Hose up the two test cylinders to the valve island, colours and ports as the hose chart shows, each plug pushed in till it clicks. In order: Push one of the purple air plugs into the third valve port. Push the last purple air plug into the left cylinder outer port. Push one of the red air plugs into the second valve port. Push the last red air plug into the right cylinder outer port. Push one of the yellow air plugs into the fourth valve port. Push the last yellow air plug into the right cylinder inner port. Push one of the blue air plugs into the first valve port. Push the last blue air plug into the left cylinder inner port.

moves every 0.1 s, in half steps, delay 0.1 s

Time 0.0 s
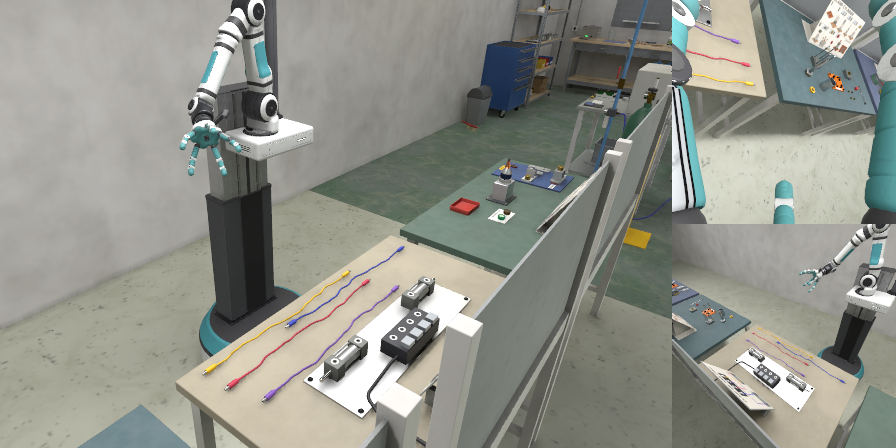C528 R403636620531533411405516473158t500410647i585472647m553573647r447573647l415472647e419538732

hold
B501497500
B503491500
B507481500
B510472500
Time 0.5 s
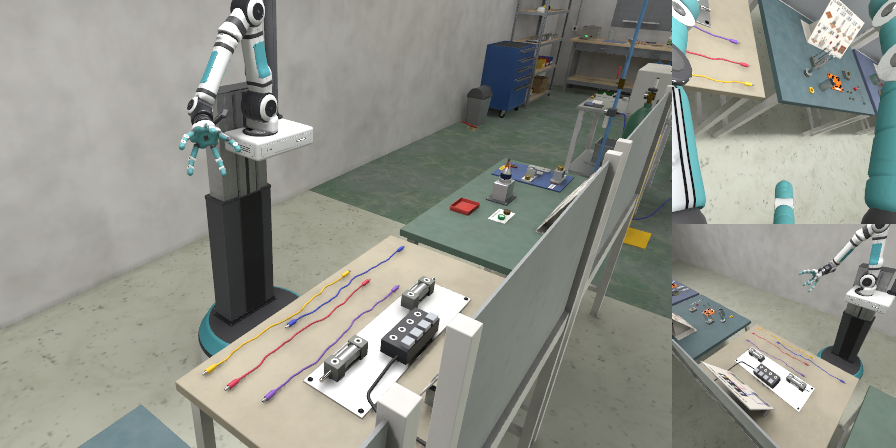C528 R402636618531533411405515473158t500410647i585472647m553573647r447573647l415472647e419538730

B513463500
R499502494 B515455500
B518448500
B520443500
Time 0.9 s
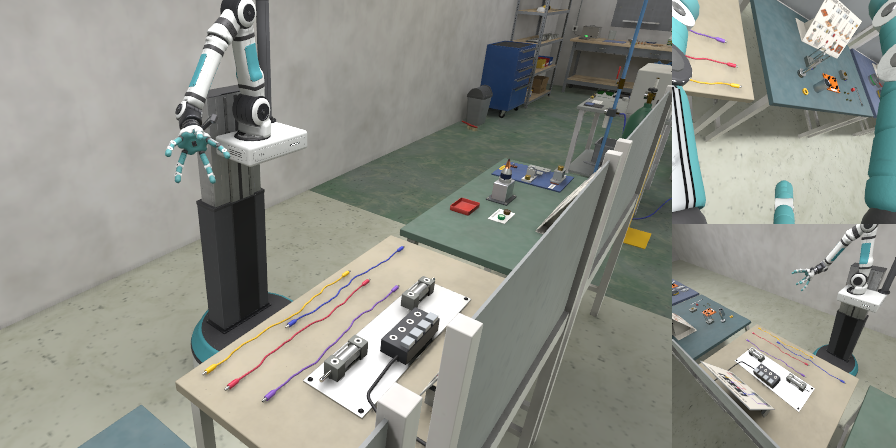C528 R396636601531533411405515473158t500410647i585472647m553573647r447573647l415472647e413538715

B522439500
B522436501
B523434501
B523434500
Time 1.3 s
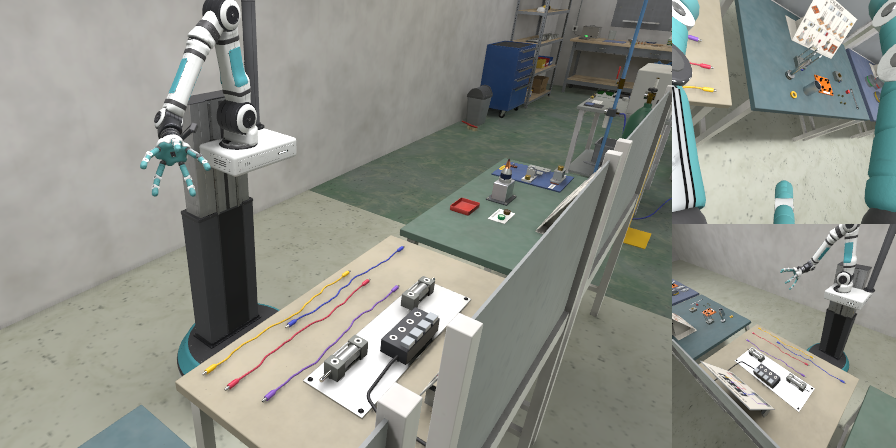C528 R385636571531533411405515473158t500410647i585472647m553573647r447573647l415472647e402538683

B522435500
B521438500
B520443500
B518449500
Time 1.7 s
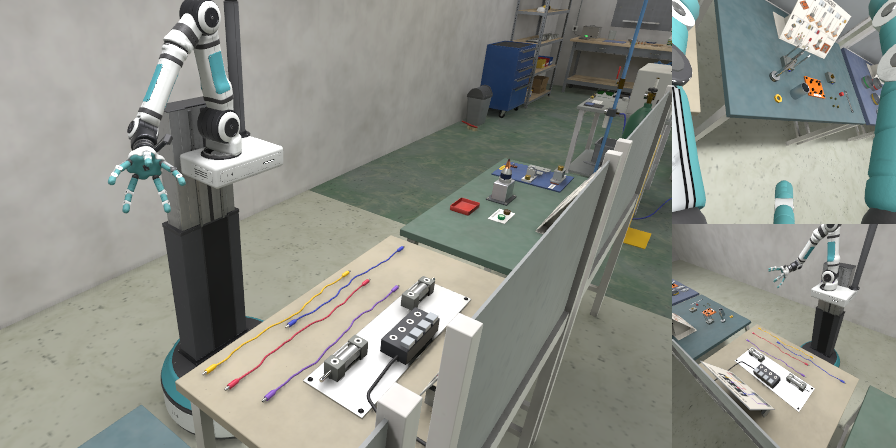C528 R376636547531534411405516473158t500410647i585472647m553573647r447573647l415472647e394538662

B516455500
B513463500
B510471500
B507480500
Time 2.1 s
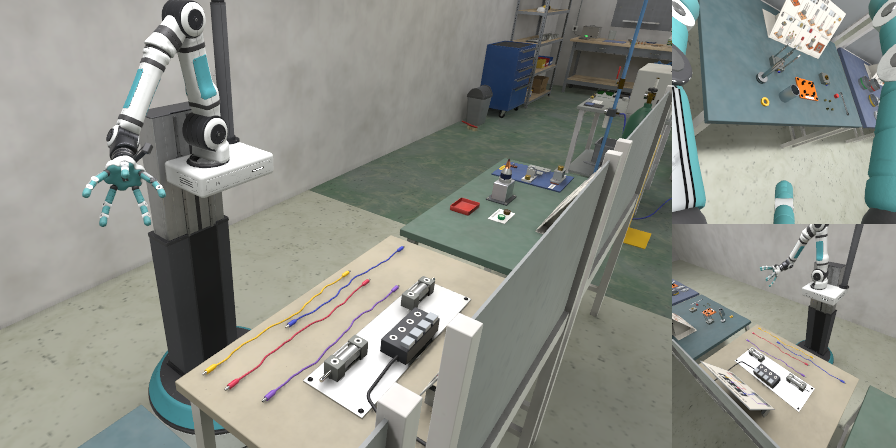C528 R370636529531534411405516473158t500410647i585472647m553573647r447573647l415472647e387538643

B504490500
hold
hold
hold
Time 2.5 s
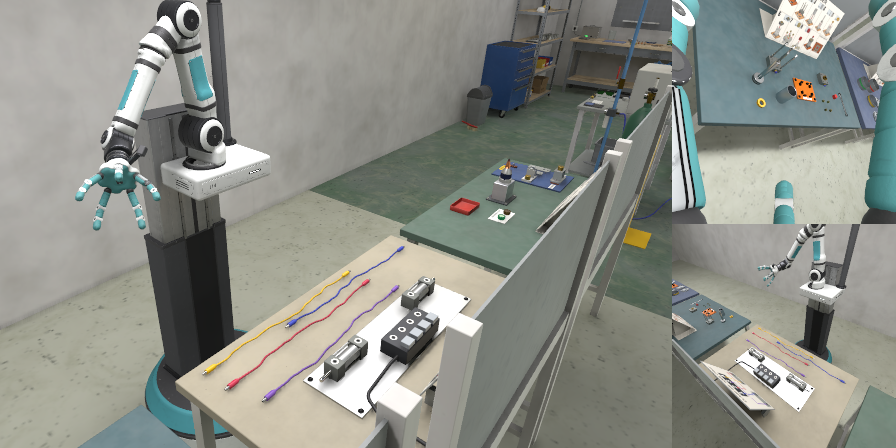C528 R369636526531533411405516473158t500410647i585472647m553573647r447573647l415472647e385538638

hold
hold
hold
hold
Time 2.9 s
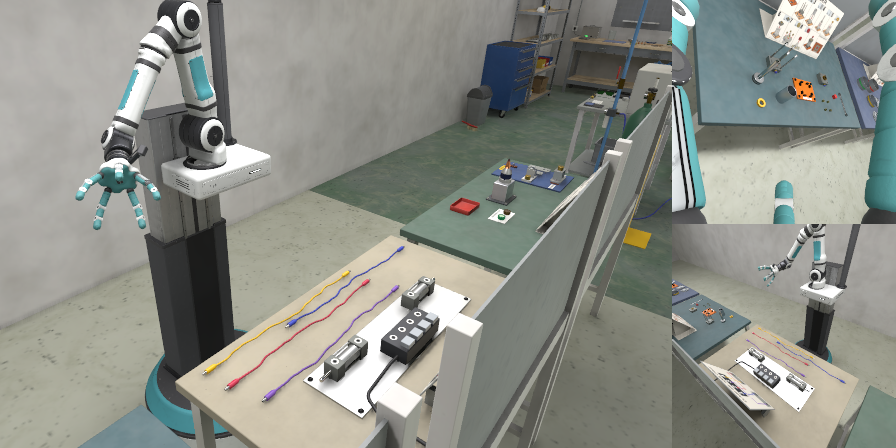C528 R368636526531533411405516473158t500410647i585472647m553573647r447573647l415472647e385538637

R504500500500498502500
R519502494501488508500t500504500i496501500m498497500r502497500l504501500
R536506484500478516500t500507500i493502500m496494500r504494500l507502500
R547508477499468526500t500510500i491503500m494492500r506492500l509503500
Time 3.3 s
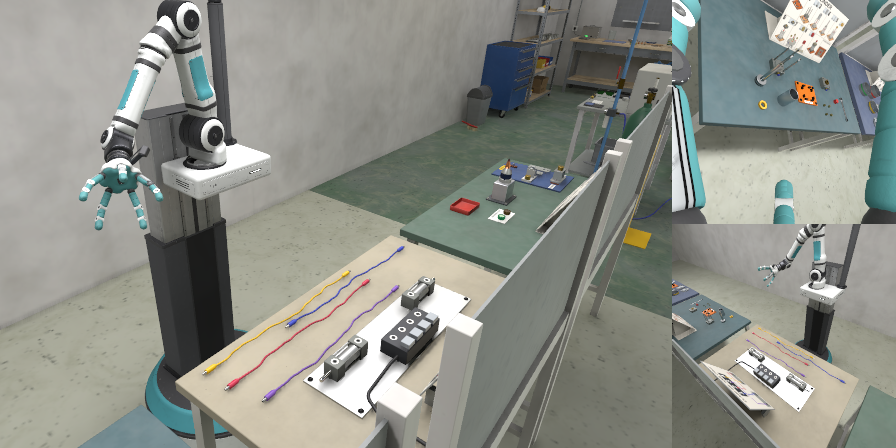C528 R371636525535535413406512467158t500413647i583473647m551571647r449571647l417473647e385538637

R553510476498460534500t500510500i491503500m494492500r506492500l509503500
R557510476495452540500t500509500i490503500m494492500r506492500l510503500
R561512475493446545500t500506500i490504500m494491500r506491500l510504500
R559510475488444549500t500505500i490504500m494491500r506491500l510504500
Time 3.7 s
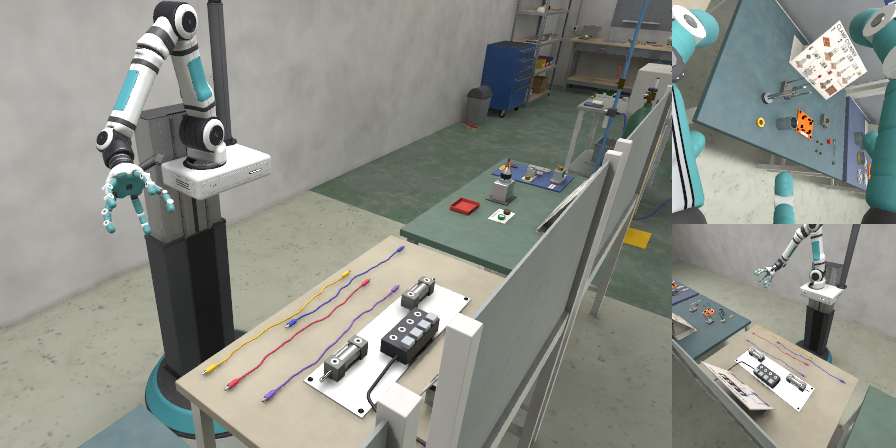C528 R383639520550544425421487440134t500425647i571477647m544561647r456561647l429477647e384539632

R557510476488442549500t500505500i490504500m494491500r506491500l510504500
R553508478487442547500t500506500i490503500m493491500r507491500l510503500
R551506480485444547500t500507500i489503500m493491500r507491500l511503500
R549508479483444546500t500508500i489503500m493491500r507491500l511503500
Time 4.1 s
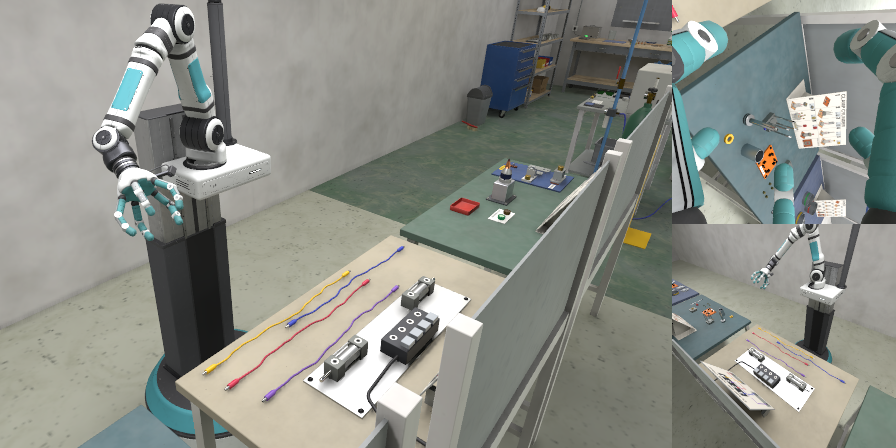C528 R396642515559558444463458417111t500432647i559481647m536550647r464550647l441481647e383540625

R548506481483444546500t500509500i489503500m493491500r507491500l511503500
R548506481481442544500t500509500i489504500m493491500r507491500l511504500
R548506481481442542500t500509500i489504500m493491500r507491500l511504500
R546508481479442542500t500509500i489504500m493490500r507490500l511504500
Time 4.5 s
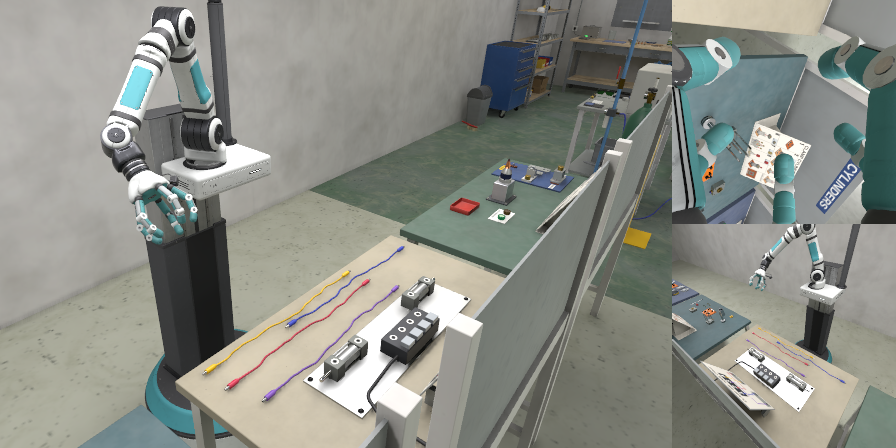C528 R406644512558571460516442420087t500443647i546485647m528539647r472539647l454485647e385542620

R546506483479442542500t500510500i489504500m493490500r507490500l511504500
R546506483479442542500t500510500i489504500m493490500r507490500l511504500
R548506483477442542500t500511500i488503500m493490500r507490500l512504500
R548506483477442540500t500511499i494502499m496495499r504495499l506502499
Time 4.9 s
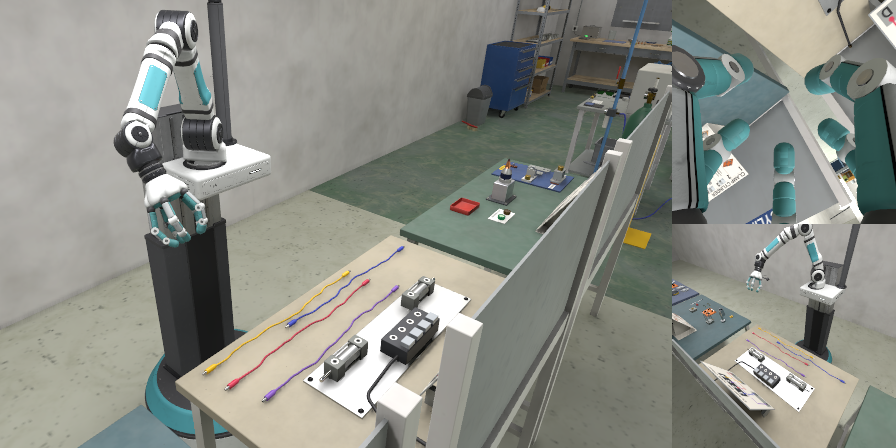C528 R416646508549583472564444447060t500455647i533490647m520528647r480528647l467490647e389544614

R548508483477440540500t500511499i494502499m496495499r504495499l506502499
R550508484479440540500t500511500i496501500l504501500
R552508484479440540500t500508500i499500500m500499500r500499500l501500500
R552508482478440538500t500506498i489503496m493490496r507490496l511503496
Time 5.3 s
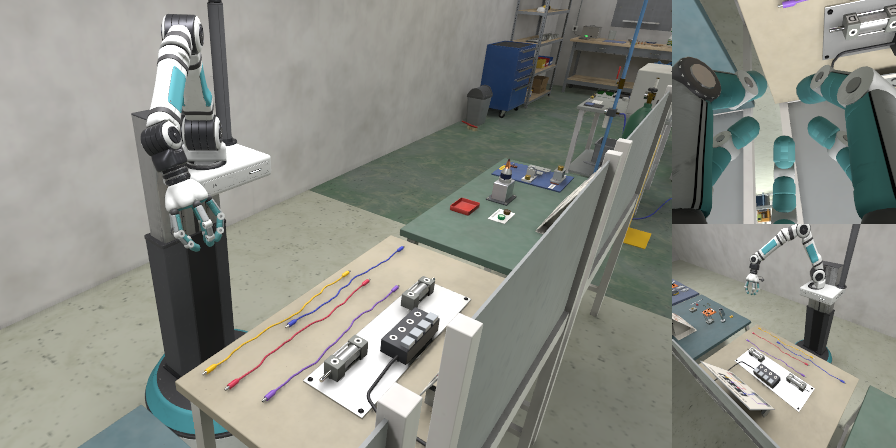C528 R426648504534591476592463491041t500469647i526491647m516522646r484522646l474492647e394545610

R554508482478440538500t500501500i499501500m500499500r500499500l501500500
R557508480478440538500t500503501
R561510481480440538500t500508497i492503496m495493496r505493496l509503496
R567512478480438538500t500500501i502499501m501502501r499502501l498499501
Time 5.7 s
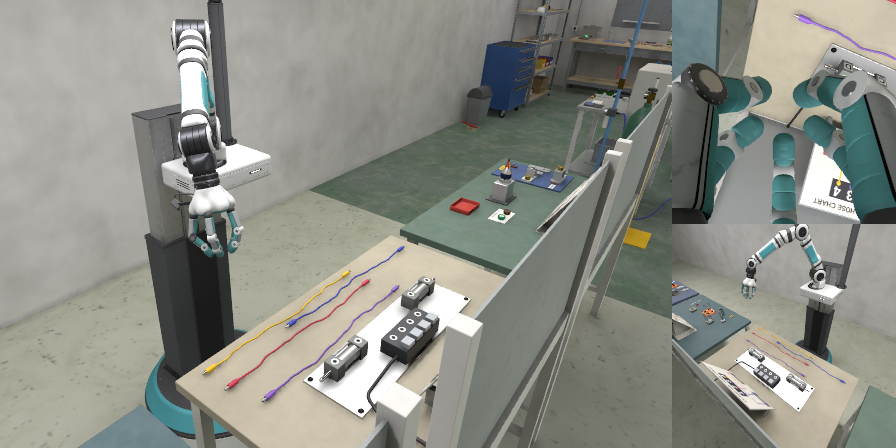C528 R438651499519594473592492538034t500473647i524493646m514519646r486519646l476492646e401548606

R573514476480440536500t500501500i499500500m499500500r501500500l501500500
R573514476483452526500t500497502i506498503m504505503r496505503l494498503
R567512478488468517500i503499501
R555510480493484509500l497499501
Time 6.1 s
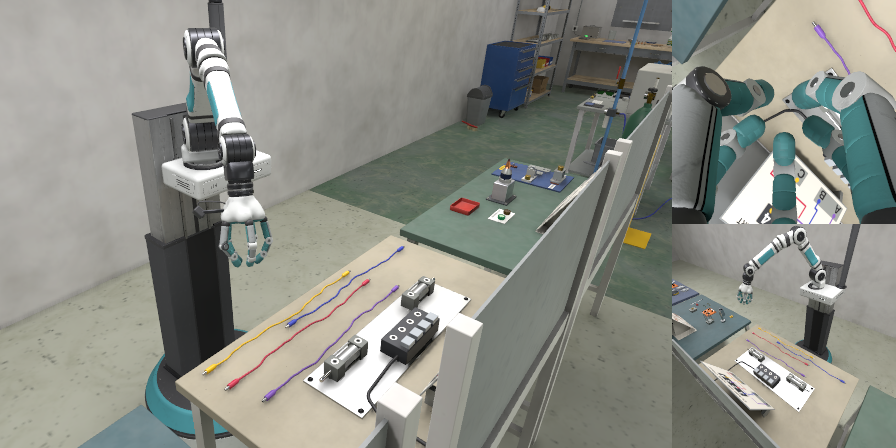C528 R453654494509594467569518570033t500474646i523493646m514519646r486519646l477493646e410553601

R540508486
R521502494
R506498499498500498500m500501500
hold
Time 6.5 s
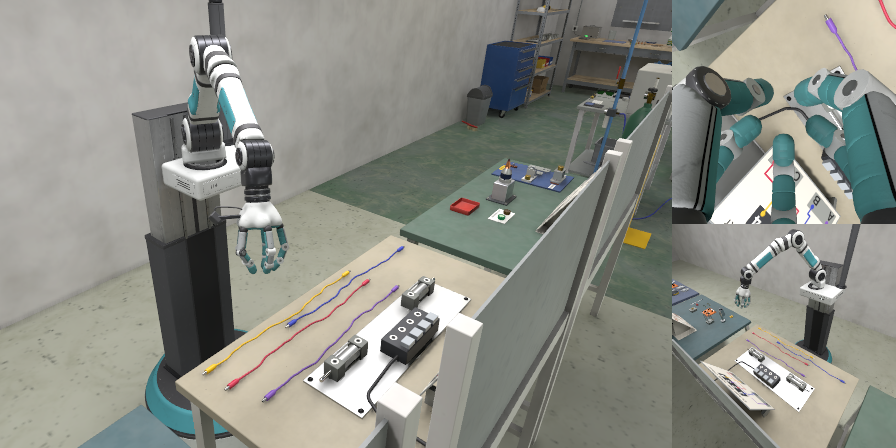C528 R461656491508593465565522573035t500474647i524492647m515520647r485520647l475492647e415556597

hold
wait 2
R498498504
R496496504
hold
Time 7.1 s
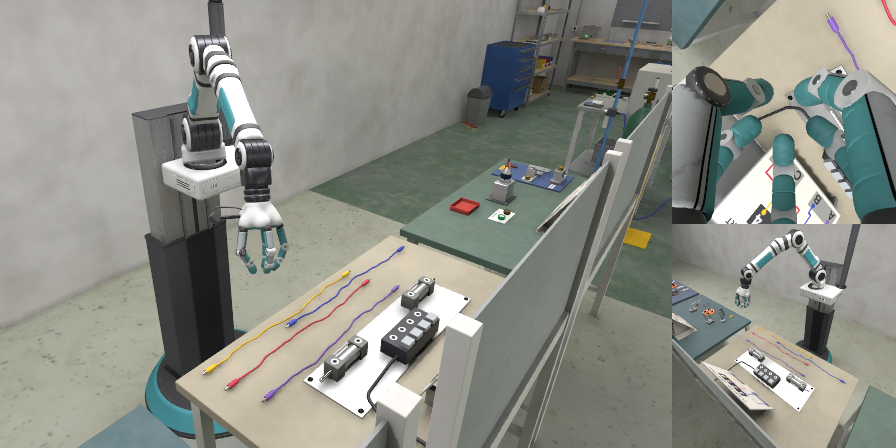C528 R461656491508593465565522573036t500474647i524492647m515521647r485520647l475492647e415556597

R498498502
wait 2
R498500502
R498506502e500510498
R498514502e500518498
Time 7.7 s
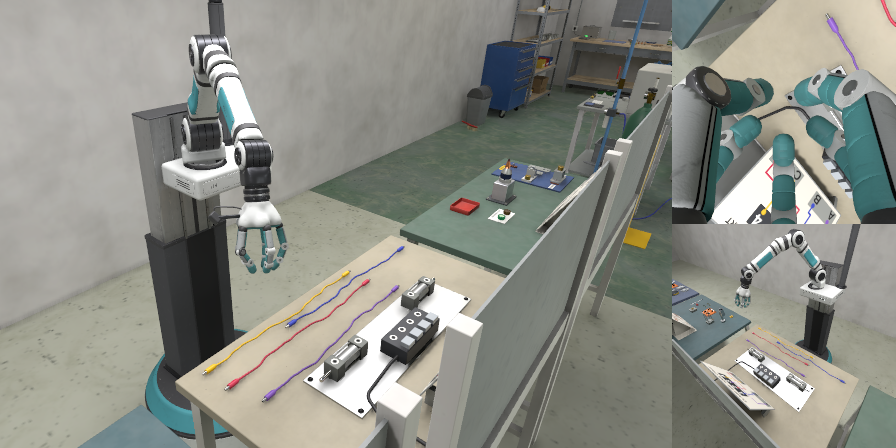C528 R461656491509593465565522572036t500474647i524492647m515521647r485520647l475492647e414556597

R498522502e500526498
R500528502e500532498
R500536502e500540498
R498544502e502544498
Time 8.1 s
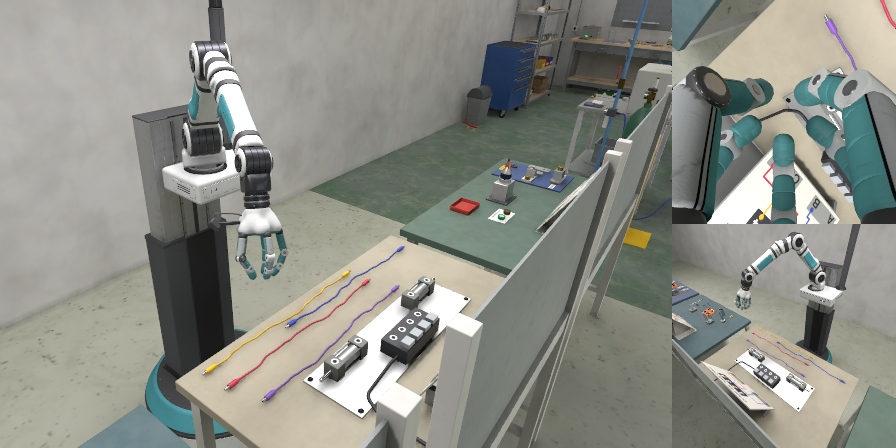C528 R461661491509593465565521572036t500474647i524492647m515521647r485520647l475492647e414561597

R498550502e502546496
R498548502e502546496
R498544502e502546498
R498540502e500544498
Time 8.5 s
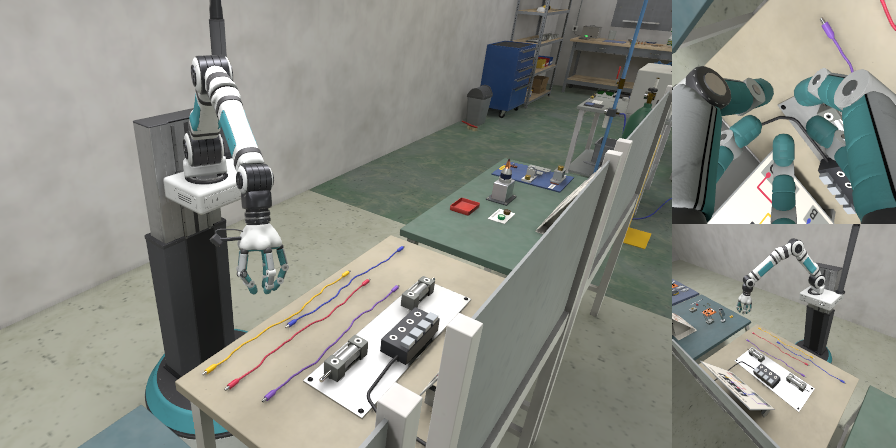C528 R461671491508593465565522572036t500474647i524492647m515521647r485520647l475492647e415571597

R498538502e500542498
R498536502e500542498
R498538502e500544498
R500542502e500544498
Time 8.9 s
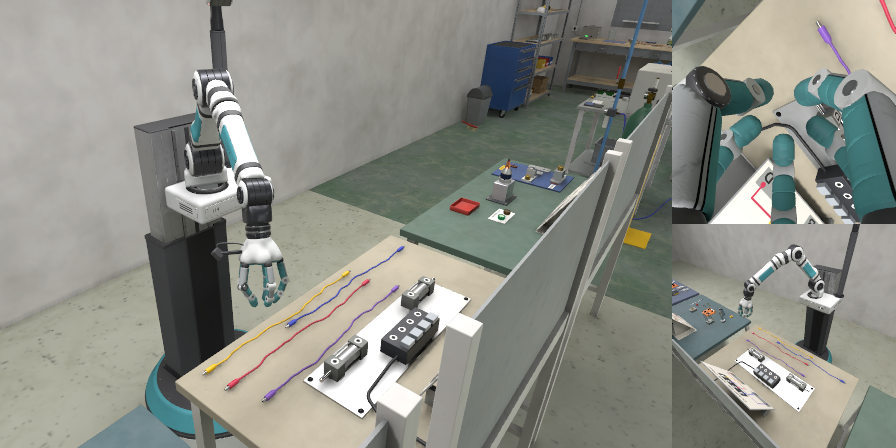C528 R461680491509593465565522572036t500474647i524492647m515521647r485520647l475492647e415580597

R500540502e502544498
R498542502e500544498
R498538502e500544500
R498542502e500544498
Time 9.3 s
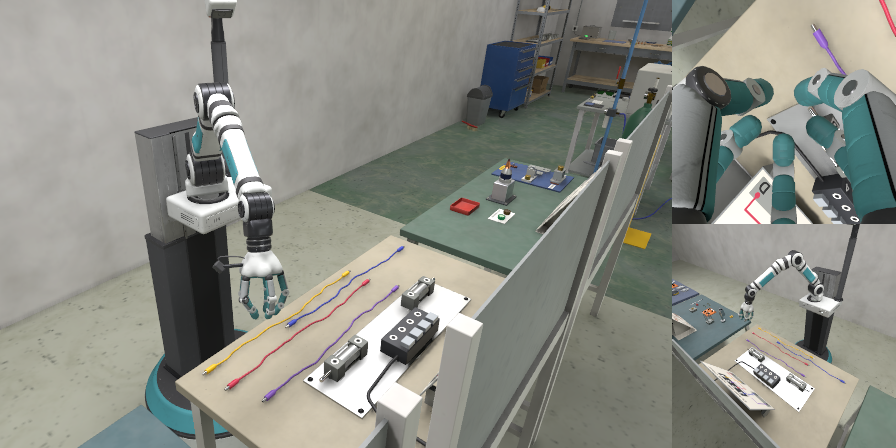C528 R461689491509593465565522572036t500474647i524492647m515521647r485520647l475492647e415589597

R500540502e500544498
R500542502e500544498
R498538502e500544498
R498540502e500544498
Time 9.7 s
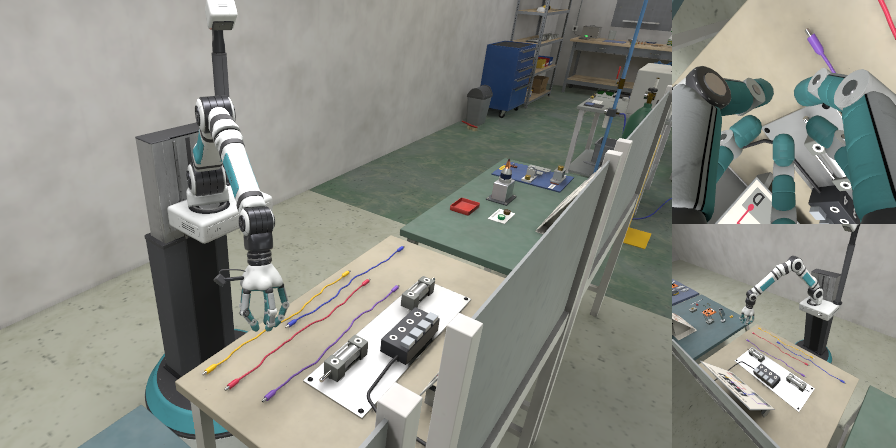C528 R461699491509593465565521572036t500474647i524492647m515521647r485520647l475492647e415598597

R498538502e500544498
R500540502e500544498
R500540502e500544498
R498542502e500544498
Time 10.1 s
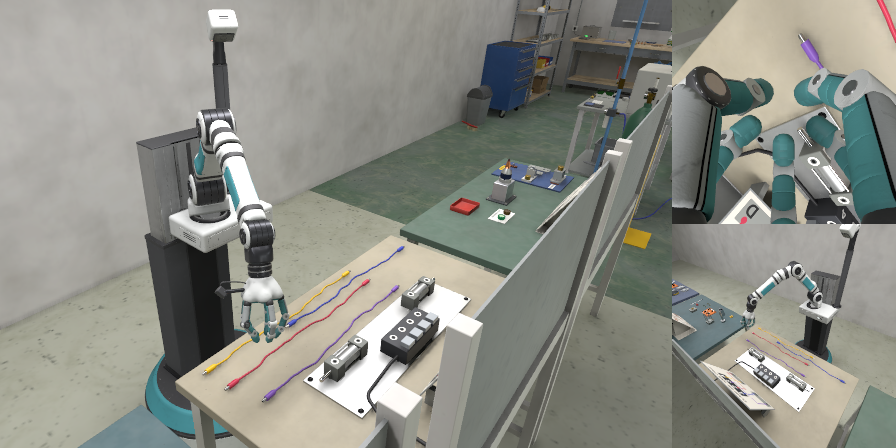C528 R461708491509593465565521572036t500474647i524492647m515521647r485520647l475492647e415607597

R498542502e500544498
R498542502e500544498
R498542502e500544498
R498538502e500544498
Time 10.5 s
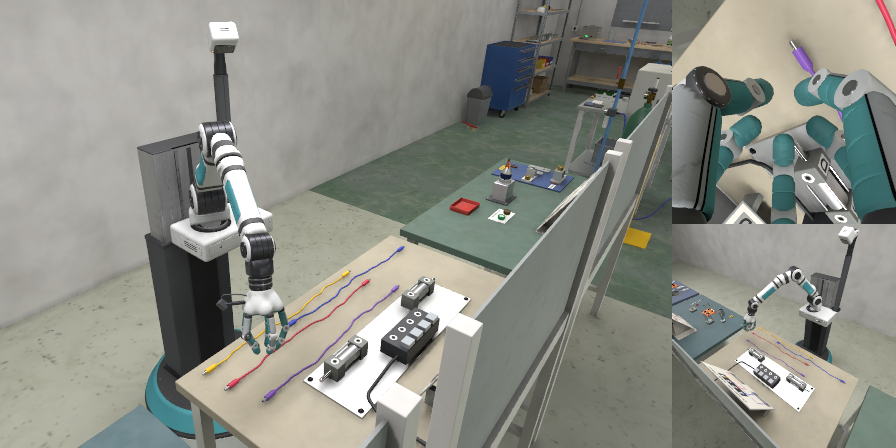C528 R461717491509593465565522572036t500474647i524492647m515521647r485520647l475492647e415616597

R500538502e500544498
R500540502e500544498
R498540502e500544498
R498532500e500542500
